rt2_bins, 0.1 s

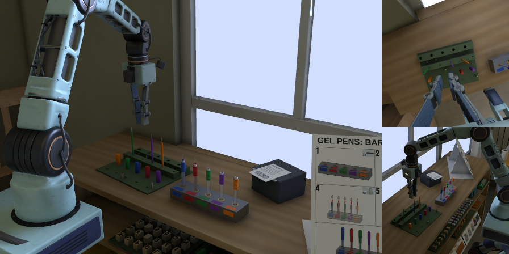R 525 131 183, 0 -1 -100, -14 -99 1, 18. Camera -509 -759 644, 78 52 -34, 56 -83 -1

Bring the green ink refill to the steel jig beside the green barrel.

0 133 142 126 129 129 127 223
